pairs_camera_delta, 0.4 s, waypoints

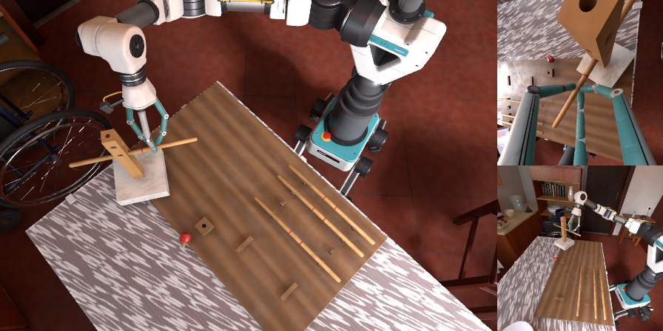R -252 -55 963, 4 69 73, -21 -70 68, 5, tips 0 -16 199, 4 4 199, -4 4 199. Base. Camera 1083, 0 -37 -93

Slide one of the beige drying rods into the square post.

position x=-28 y=+6 z=-2 rotation rx=-0.1 ry=-0.4 rz=+0.3 grip=+1 thumb thumb_x=+0 thumb_y=+13 thumb_z=-5 index index_x=-15 index_y=-10 index_z=-8 middle middle_x=+16 middle_y=-11 middle_z=-8 | base forward=+0 left=+0 turn_left=+0.0
